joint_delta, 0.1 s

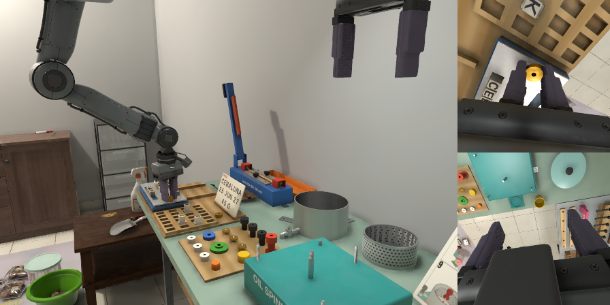R joints -27 118 4 127 -55 5 137, 340 -412 460, 0 0 -100, 0 -100 0, 94. L joints -24 0 11 87 -10 -63 109, 236 307 56, 0 0 -100, -94 -34 0, 25. Torso joints 733. Base. Camera -26 -740 455, 41 88 -23, 90 -43 -2

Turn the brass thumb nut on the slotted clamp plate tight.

L501500501500499499499491 B500500500
